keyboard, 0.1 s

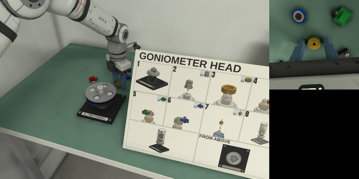R -63 512 671, 0 100 0, 62 0 -79, 44. Base. Camera 527, 0 63 77, 100 0 0

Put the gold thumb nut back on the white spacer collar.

> x40
